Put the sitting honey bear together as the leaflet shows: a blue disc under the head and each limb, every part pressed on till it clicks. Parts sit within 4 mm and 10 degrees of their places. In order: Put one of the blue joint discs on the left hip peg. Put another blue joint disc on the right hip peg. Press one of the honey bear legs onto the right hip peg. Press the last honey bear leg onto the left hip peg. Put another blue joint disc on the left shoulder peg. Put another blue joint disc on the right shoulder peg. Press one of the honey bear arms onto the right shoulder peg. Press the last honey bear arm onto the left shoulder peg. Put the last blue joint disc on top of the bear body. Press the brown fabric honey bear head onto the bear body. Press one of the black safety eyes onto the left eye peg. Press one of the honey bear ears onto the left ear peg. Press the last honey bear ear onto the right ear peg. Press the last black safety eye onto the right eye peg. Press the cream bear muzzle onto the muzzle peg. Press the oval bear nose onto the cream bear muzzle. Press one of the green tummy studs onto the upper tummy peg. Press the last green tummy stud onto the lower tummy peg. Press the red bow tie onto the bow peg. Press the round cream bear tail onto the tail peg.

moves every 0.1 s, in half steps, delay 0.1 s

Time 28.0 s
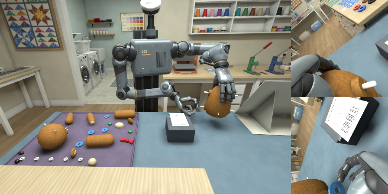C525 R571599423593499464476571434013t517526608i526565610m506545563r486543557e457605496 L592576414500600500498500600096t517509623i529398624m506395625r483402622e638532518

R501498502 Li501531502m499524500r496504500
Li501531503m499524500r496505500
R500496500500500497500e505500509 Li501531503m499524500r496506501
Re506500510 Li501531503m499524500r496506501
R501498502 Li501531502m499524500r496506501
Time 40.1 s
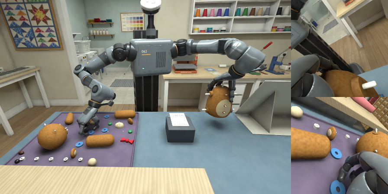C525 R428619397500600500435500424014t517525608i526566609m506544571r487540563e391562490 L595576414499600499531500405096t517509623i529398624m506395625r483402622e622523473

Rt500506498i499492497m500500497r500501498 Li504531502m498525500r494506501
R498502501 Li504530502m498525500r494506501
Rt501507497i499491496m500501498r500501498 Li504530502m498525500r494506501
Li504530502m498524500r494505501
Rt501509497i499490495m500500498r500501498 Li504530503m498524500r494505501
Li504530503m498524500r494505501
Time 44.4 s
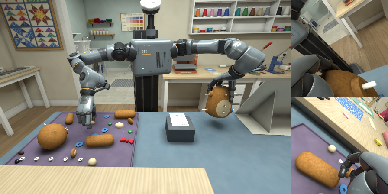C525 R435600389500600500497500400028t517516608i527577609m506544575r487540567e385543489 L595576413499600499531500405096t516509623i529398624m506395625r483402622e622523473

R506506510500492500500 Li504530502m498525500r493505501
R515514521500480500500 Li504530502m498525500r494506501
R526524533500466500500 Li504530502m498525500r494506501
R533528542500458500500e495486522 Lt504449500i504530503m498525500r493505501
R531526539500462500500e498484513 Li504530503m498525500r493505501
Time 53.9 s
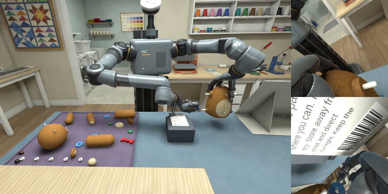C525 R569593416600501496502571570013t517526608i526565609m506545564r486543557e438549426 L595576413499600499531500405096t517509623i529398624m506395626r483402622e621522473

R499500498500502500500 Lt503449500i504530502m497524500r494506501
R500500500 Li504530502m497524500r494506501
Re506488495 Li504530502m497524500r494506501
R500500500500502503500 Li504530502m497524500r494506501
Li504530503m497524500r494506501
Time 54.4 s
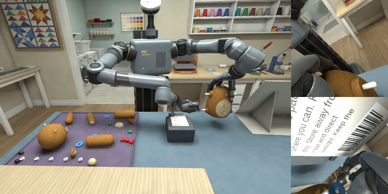C525 R569594416600501495503571570013t517526608i526565609m506545564r486543557e438547425 L595576413499600499531500405096t516509623i529398624m506395626r483402622e621522473

R502500499 Li504530503m497524500r494506501
Li504530503m497524500r494506501
R500500500500502500500e503492497 Li504530502m497525500r494506501
R500500500e500488497 Lt504449500i504530502m497525500r494506501
Re503492497 Li504530502m497525500r494506501
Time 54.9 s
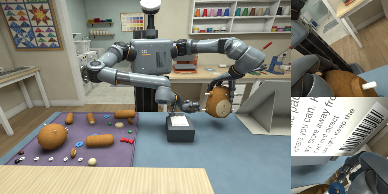C525 R569594415600503493503571571013t517526608i526565609m506545564r486543557e439545424 L595576413499600499531500405096t516509623i529398624m506395626r483402622e621522473

R500500500500502500500 Li504530502m497524500r494506501
R502500499 Li504530503m497524500r494505501
Re505490496 Li504530503m497524500r494505501
R500500500 Li504530503m497524500r494505501
R500500500501502502500 Li504531502m497525500r494505501
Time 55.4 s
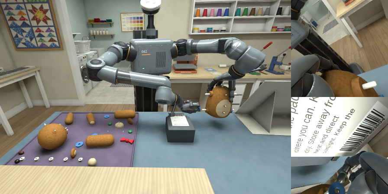C525 R569594415600503492504571571013t517526608i526565609m506545564r486543557e440543424 L595576413499600499531500405096t517509623i529398624m506395626r483402622e621522473

R500500500 Li504531502m497525500r494505501
R500500500498502501500 Li504531502m497524500r493505500
R500500500 Li504530502m497524500r493505500
R502500499 Li504530502m497524500r493505500
R502500499501502502500 Li504530502m497524500r494506501
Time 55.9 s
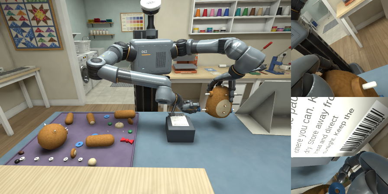C525 R569595415599504490504571570013t517526608i526565609m506545564r486543557e440542423 L595576413499600499531500405096t517509623i529399624m506396626r483402622e621522473

R500500500 Li504530503m497524500r494506501
Li504530503m497524500r494506501
R500502500500502500500 Li504530503m497524500r494506501
Li504530502m497524500r494506501
Li504530502m497524500r494506501
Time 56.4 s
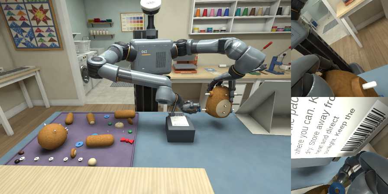C525 R570595414599505489504571571013t517526608i526565609m506545564r486543557e441540423 L595576413499600499531500405096t517509623i529398624m506395626r483402622e621522473

R500498500500502500500 Li504530502m497524500r494506501
R502500499 Li504530502m497524500r494506501
Li504530503m497524500r494506501
R500500500498502501500 Li504530503m497524500r494505501
R499500498 Li504530503m497524500r494505501
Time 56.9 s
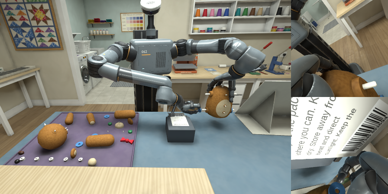C525 R570595414599505488505571571013t517526608i526565609m506545564r486543557e441539423 L595576413499600499531500405096t517509623i529398624m506396626r483402622e621522473

Li504531502m497524500r494505501
R500500500501500502500 Li504531502m497524500r494505501
R502500499501502502500 Li504531502m497524500r494505501
Li504530502m497524500r494505501
R500500500 Li504530502m497524500r494505500
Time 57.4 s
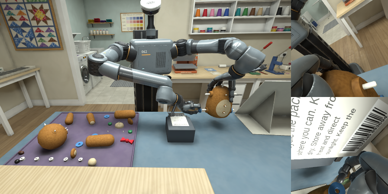C525 R570595413599506486506571571013t517526608i526565609m506545564r486543557e443537422 L595576413499600499531500405096t517509623i529399624m506396626r483402622e621522473

R500498500500502500500 Li504530502m497524500r493505500
R500500500 Li504530503m497524500r494505500
R502500499 Li504530503m497524500r494506501
R503500500 Li504530503m497524500r494506501
R504500502 Li504531502m497524500r494506501
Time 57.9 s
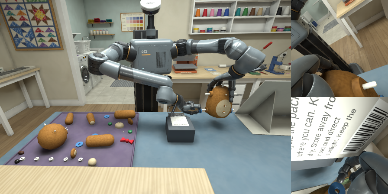C525 R571596413599506485506571571013t517526608i526565609m506545564r486543557e443536422 L595576413499600499531500405096t517509623i529398624m506395626r483402622e621522473

R505500503498502501500 Li504531502m497524500r494506501
Li504530502m497524500r494506501
R503498503500500500500 Li504530502m497524500r494506501
R504500505 Li504530502m497524500r494506501
Li504530503m497524500r494506501
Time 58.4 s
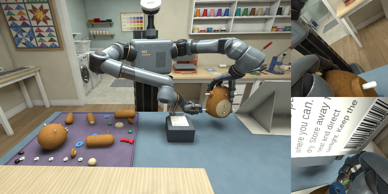C525 R572596413599506485506571570013t517526608i526565609m506545564r486543557e445534421 L595576413499600499531500405096t517509623i529398624m506396626r483402622e621522473

R504500502 Li504530503m497524500r494505501
R506500500t504512495i499488495 Li504530503m497524500r494505501
R506500500 Li504531502m497524500r494505501
R506498500 Li504531502m497524500r494505501
R508498501 Li504531502m497524500r494505501
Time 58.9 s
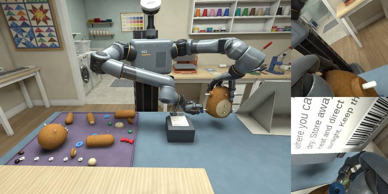C525 R573596413599506485506571570013t517526609i526565610m506545564r486543557e446534421 L595576413499600499531500405096t517509623i529398624m506396626r483402622e621522473

R508498501 Li504530502m497524500r494505500
R510498502 Li504530502m497524500r494505500
R511500501 Li504530502m497524500r494505500
R510500499 Li504530503m497524500r494506501
R507498499 Li504530503m497524500r494506501
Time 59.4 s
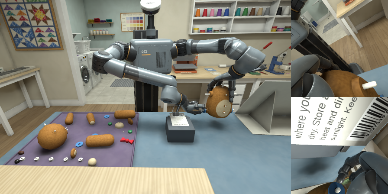C525 R576596413599506485506571570013t518526609i526564610m506545564r486543557e449534420 L595576413499600499531500405096t517509623i529398624m506396626r483402622e621522473

R506498500 Li504530503m497524500r494506501
R504500502 Li504531502m497524500r494506501
R504500502 Li504531502m497524500r494506501
R506498500 Li504530502m497524500r494505501
R506498500 Li504530502m497524500r494505501
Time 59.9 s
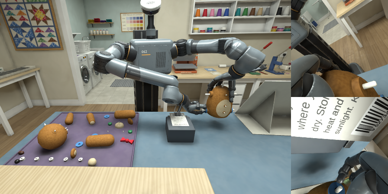C525 R578596413599506485506571570013t518526609i526565610m506545564r486543557e451534420 L595576413499600499531500405096t517509623i529399624m506396626r483403622e621522473

Li504530502m497524499r494505500
Li504531503m497524500r494505500
Lt502449500i504531503m497524500r494505500
Li504531503m497524500r494506501
Rt501507497i499493497 Li504531502m497524500r494506501
Rt500501500i500499500 Li504531502m497524500r494506501
Rt500499500i500501500 Li504531502m497524500r494505501
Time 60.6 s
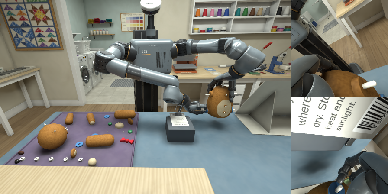C525 R578596413599507485506571570013t518526608i526565610m506545564r486543557e452533420 L595576413499600499531500405096t518509623i529399625m506396626r483403622e621522473

Rt500498500i500502500 Li504530502m497524499r494505501
Rt500497500i500503500 Li504530502m497524499r494505501
Rt500497500i500503500 Li504530502m497524499r494505500
Rt500492500i501509499m500499504r500499503 Lt502449500i504530503m497524500r494505501
Rt500495499i501507499m500499507r500499505 Li504530503m497524500r494505501
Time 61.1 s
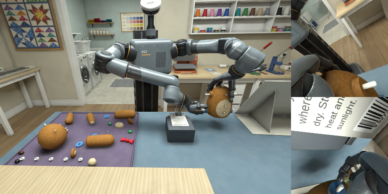C525 R579596413599506485506571570018t518522608i526568610m506545564r486543557e452533420 L595576413499600499531500405096t517509623i529399624m506396626r483403622e621522473

Rm500498507r500499505 Li504530502m497524499r494506501
Rm500500506r500499505 Li504531502m497524499r494505501
Rt500501500m500500504r500499504 Li504531502m497524499r494505501
Rm500501503r500499504 Li504530502m497524499r494505501
R488500502r500499503 Li504530502m497524499r494505501
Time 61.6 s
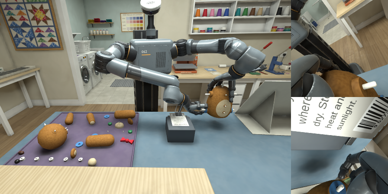C525 R579596413599506485506571570024t518518608i526574609m506543573r487541564e452533420 L595576413499600499531500405096t517509623i529399624m506396626r483402622e621522473

R467498504m500500501 Li504530502m497524499r494505500
R454498505m500500501 Li504530502m497524499r494505500
R451498505 Li504530502m497524499r494505500
R461498504 Li504530502m497524499r494506501
Li504530502m497524499r494506501
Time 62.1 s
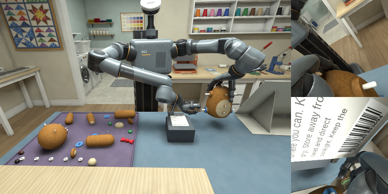C525 R569596414599506484506571570024t518518608i526574609m506544575r487540567e444532421 L595576413499600499531500405096t517509623i529399624m506396626r483402622e621522473

Li504530502m497524499r494506501
R501500502 Li504530502m497524499r494506501
Li504530502m497524499r494506501
Li504530502m497524499r494506501
Li504530502m497524499r494506501
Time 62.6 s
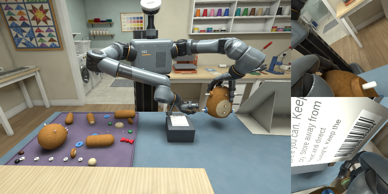C525 R568596414599506485506571570024t518518608i526574609m506544575r487540567e442532422 L595576413499600499531500405096t517509623i529399624m506396626r483402622e621522473

R498498501 Li504530502m497524499r494506501
R498498501 Li504530502m497524499r494506501
Li504530502m497524499r494506501
Li504530502m497524499r494506501
Li504530502m497524499r494506501
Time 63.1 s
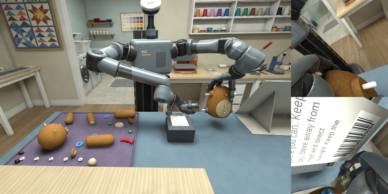C525 R568595414599506485506571570024t518518608i526574609m506544575r487540567e442532422 L595576413499600499531500405096t517509623i529399624m506396626r483402622e621522473

Li504530502m497524499r494505501
Li504530502m497524499r494505501
Rt500499502i500502503m500500502 Li504530502m497524499r494505501
Rt499494509i501510511m500502515 Li504530502m497524499r494505501
Rt499482515i502521515m500515536 Li504530502m497524499r494505501
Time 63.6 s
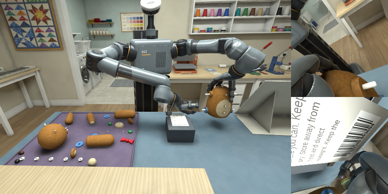C525 R568595414599506485506571570025t517518609i527576611m506544576r487540567e442532422 L595576413499600499531500405096t517509623i529399624m506396626r483402622e621522473

Rt500474512i502527510m500546545 Li504531502m497524499r494505501
Rt500477505i501517503m500558532 Li504531502m497524499r494505501
Rm500546513 Li504531502m497524499r494505500
Rt500494499i500503499m500524501 Li504530502m497524499r494505500
Rt500497499 Lt503449500i504530502m496524499r494505500
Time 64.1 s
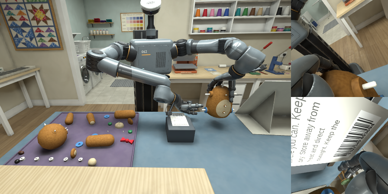C525 R568595414599506485506571570096t517489622i529603624m506602625r487540567e442532422 L595576413499600499531500405096t517509623i529399624m506396626r483402622e621522473

Li504530502m496524499r494506501
R498498501t500502501i500497501m500499500 Li504531502m496524499r494506501
R498482501t500508502i499489502m500493500 Li504531502m496524499r494506501
R498458501t500513502i499485501m500488500 Li504531502m496524499r494506501
R500428500t500507501i499489500m500488500 Li504530502m496524499r494506501
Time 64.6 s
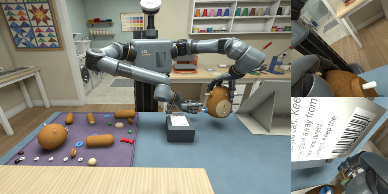C525 R568593414599506485506571570091t517492623i528598625m506602625r487540567e441531422 L595576413499600499531500405096t517509623i529399624m506396626r483402622e621522473

R500406503t500504500i500497500m500495500 Li504530502m496524499r494506501
R500394503t500503500i500499500m500495500 Li504531502m496524499r494506501
R500396503m500497500 Li504531502m496524499r494506501
R500410500t500501500i500501500m500500499 Li504531502m496524499r494506501
R500436500t500505500i500498500m500498500r500500499 Li504530502m496524499r494506501
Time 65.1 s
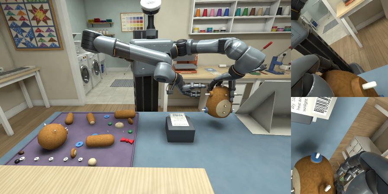C525 R568567415599506484506571570074t517501624i528591625m506591625r487540567e440511424 L595576413499600499531500405096t517509623i529399624m506396626r483402622e621522473

R500464500t500502500i500500499m500499500r500499500 Li504530502m496524499r494506501
Rt500504500i500498500m500497500r500500499 Li504531502m496524499r494506501
Rt500499500i500501500m500501500r500500501 Li504531502m496524499r494505501
Rm500501500 Li504531502m496524499r494505501
Li504531502m496524499r494505501
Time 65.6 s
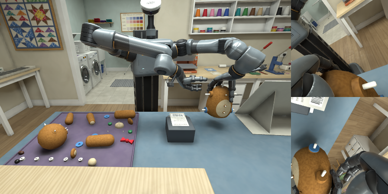C525 R568560414599507485506571570071t517503624i528590625m506591624r487540567e440504426 L595576413499600499531500405096t517509623i529399624m506396626r483402622e621522473

Li504531502m496524499r494505501
Li504531502m496524499r494505501
R500498503497498500500 Li504531502m496524499r494505501
R498498504493494498500e500496500 Li504531502m496524499r494505500
R494500505490492498500 Li504531502m496524499r494505500
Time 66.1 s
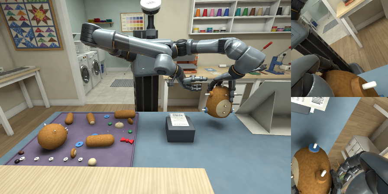C525 R568560415599506486506572569072t517503624i528591625m506591624r487540567e440504426 L595576413499600499531500405096t517509623i529399624m506396626r483402622e621522473

R494500505487490498500 Li504531502m496524499r494505500
R494500508483486496500 Li504531502m496524499r494506501
R492498509481482493500e493506501 Li504531502m496524499r494506501
R489500512477480491500e491504502 Li504531502m496524499r494506501
R489500512474478491500e488506502 Li504531502m496524499r494506501
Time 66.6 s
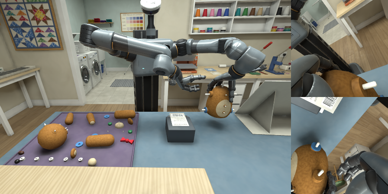C525 R566560417600500499501581558072t517502624i528591625m506591624r487540567e438505426 L595576413499600499531500405096t517509623i529399624m506396626r483402622e621522473

R486500514470474489500e490510501 Li504531502m496524499r494506501
R483500517466470487500e486510502 Li504531502m496524499r494506501
R481500518466468487500e486510502 Lt504449500i504531502m496524499r494506501
R480502520463466487500e486512502 Li504531502m496524499r494506501
R477504522460462484500e486512502 Li504531502m496524499r494506501
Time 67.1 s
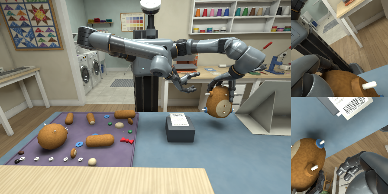C525 R562560422596493527498595530072t517502624i528591625m506591624r487540567e435507427 L595576413499600499531500405096t517509623i529399624m506396626r483403622e621522473

R474504525458460481500e484512503 Lt503449500i504531502m496523499r494505501
R470504526456458479500e484514503 Li504531502m496523499r494505501
R465508527455454478500e483512504 Li504531502m496523499r494505501
R461508528455452475500e483514504 Li504531503m496523500r494505501
R458512528455450475500e483516504 Li504531503m496523500r494505501
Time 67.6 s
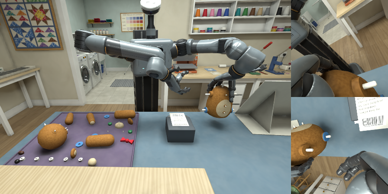C525 R553562430576496565513599490072t517502624i528591625m506591624r487540567e430511428 L595576413499600499531500405096t517509623i529399624m506396626r483403622e621522473

R455514528454448474500e481516506 Li504531503m496524500r494505501
R450516527453446472500e480516507 Li504531502m496524499r494505500
R447518527454444471500e478514508 Li504531502m496524499r494505500
R444518524456442469500e482512507 Li504531502m496524500r494505500
R442522521456440469500e482516507 Li504531502m496523500r494506501
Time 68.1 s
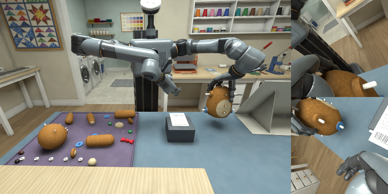C525 R538567439536517592550580466072t517502624i528591625m506591624r487540567e425515430 L595576413499600499531500405096t517509623i529399625m506396626r483403622e621522473

R438522516457438468500e481516508 Lt502449500i504531502m496523499r494506501
R435524513459438467500e478514511 Li504531502m496523499r494506501
R435526510460436466500e482510510 Li504531502m496523500r494506501
R436528507462436467500 Li504531502m496523500r494506501
R437526503464436467500 Li504530502m496523499r494506501
